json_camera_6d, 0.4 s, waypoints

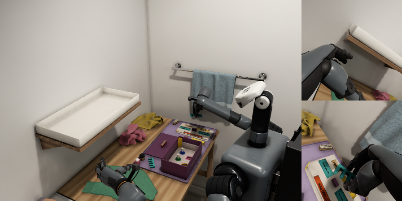R 301 90 1676, -4 91 41, 2 -41 91, 23, tips 17 27 123, 25 67 125, 6 67 125, -13 41 60. L -139 255 1011, 10 -16 98, 99 10 -9, 96, tips 17 13 122, 29 -106 123, 6 -107 125, -18 -107 121. Base. Camera 974, -4 -90 -43
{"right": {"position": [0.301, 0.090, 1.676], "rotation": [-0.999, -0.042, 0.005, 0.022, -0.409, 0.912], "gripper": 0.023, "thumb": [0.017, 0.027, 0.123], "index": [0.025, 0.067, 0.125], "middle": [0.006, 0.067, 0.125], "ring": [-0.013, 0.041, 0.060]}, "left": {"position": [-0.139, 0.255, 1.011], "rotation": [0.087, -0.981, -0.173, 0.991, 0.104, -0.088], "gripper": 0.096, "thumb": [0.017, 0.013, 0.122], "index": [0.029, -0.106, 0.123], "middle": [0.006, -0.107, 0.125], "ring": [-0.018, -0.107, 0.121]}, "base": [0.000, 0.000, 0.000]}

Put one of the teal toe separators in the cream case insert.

{"right": {"position": [0.352, 0.160, 1.689], "rotation": [-0.929, -0.191, 0.317, 0.366, -0.347, 0.863], "gripper": 0.009, "thumb": [0.017, 0.029, 0.123], "index": [0.025, 0.066, 0.124], "middle": [0.006, 0.065, 0.123], "ring": [-0.013, 0.041, 0.060]}, "left": {"position": [-0.139, 0.255, 1.011], "rotation": [0.087, -0.981, -0.172, 0.991, 0.104, -0.087], "gripper": 0.096, "thumb": [0.017, 0.013, 0.122], "index": [0.029, -0.106, 0.124], "middle": [0.006, -0.107, 0.125], "ring": [-0.018, -0.107, 0.121]}, "base": [0.000, 0.000, 0.000]}
